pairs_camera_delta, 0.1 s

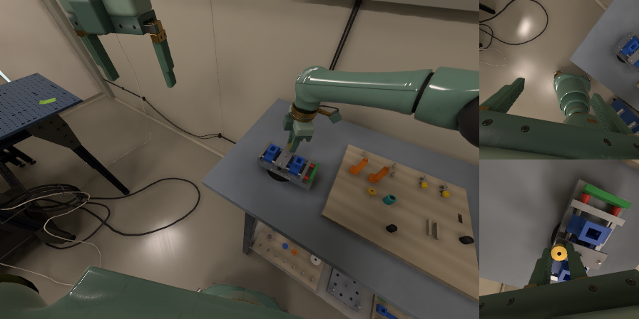R 174 -48 576, -1 62 79, 0 79 -62, 24. L -186 -157 323, 0 62 78, 98 15 -12, 110. Base. Camera 514, 0 -62 -78

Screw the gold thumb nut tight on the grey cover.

R: position x=+0 y=+0 z=-1 rotation rx=-0.1 ry=+1.6 rz=+2.0 grip=-24 | L: position x=+0 y=+0 z=-1 rotation rx=+0.1 ry=+0.0 rz=+0.0 | base forward=+0 left=+0 turn_left=+0.0
